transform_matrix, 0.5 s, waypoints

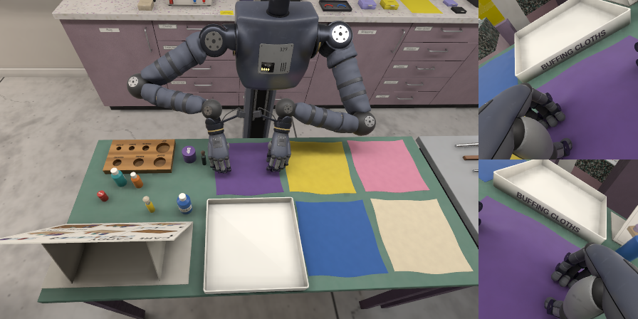R 405 -188 16, 4 19 -98, 100 0 4, 24, tips 15 28 124, 21 67 125, 4 66 125, -12 68 121, -28 70 109. L 405 -25 16, 3 -19 -98, -100 0 -4, 25, tips 15 -27 124, 21 -67 125, 4 -67 125, -12 -69 122, -27 -69 109. Base. Camera 978 -197 826, -59 6 -80, 6 100 3
right matrix: -0.006 0.999 0.036 0.405 0.982 -0.001 0.188 -0.188 0.188 0.036 -0.981 0.016; gripper: 0.024; thumb: 0.015 0.028 0.124; index: 0.021 0.067 0.125; middle: 0.004 0.066 0.125; ring: -0.012 0.068 0.121; little: -0.028 0.070 0.109
left matrix: -0.007 -0.999 0.035 0.405 -0.982 0.000 -0.187 -0.025 0.187 -0.036 -0.982 0.016; gripper: 0.025; thumb: 0.015 -0.027 0.124; index: 0.021 -0.067 0.125; middle: 0.004 -0.067 0.125; ring: -0.012 -0.069 0.122; little: -0.027 -0.069 0.109
base: 0.000 0.000 0.000

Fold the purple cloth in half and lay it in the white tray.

right matrix: -0.006 0.999 0.036 0.405 0.982 -0.001 0.188 -0.188 0.188 0.037 -0.981 0.018; gripper: 0.033; thumb: 0.015 0.024 0.124; index: 0.021 0.070 0.125; middle: 0.003 0.073 0.126; ring: -0.013 0.070 0.122; little: -0.028 0.073 0.109
left matrix: -0.007 -0.999 0.034 0.405 -0.982 0.000 -0.187 -0.026 0.187 -0.035 -0.982 0.017; gripper: 0.031; thumb: 0.015 -0.024 0.124; index: 0.021 -0.069 0.125; middle: 0.004 -0.071 0.125; ring: -0.013 -0.070 0.121; little: -0.027 -0.073 0.109
